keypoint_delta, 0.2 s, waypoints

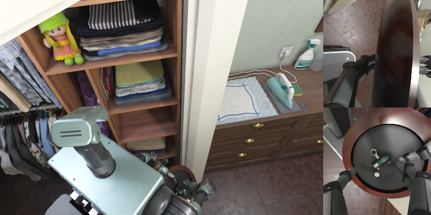R 59 1375 411, -52 84 17, -27 -35 90, 92, tips 0 -58 146, 12 51 147, -12 51 147. L -6 1395 487, 60 71 -37, 65 -70 -30, 9, tips 0 18 146, 12 -7 146, -12 -8 146. Camera 2131, -4 79 62, 100 6 0

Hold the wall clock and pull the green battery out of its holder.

R500500500483485525513511478t500512499i500480485m500480485 L499497500496505503508493497t500470486i500526484m500533476
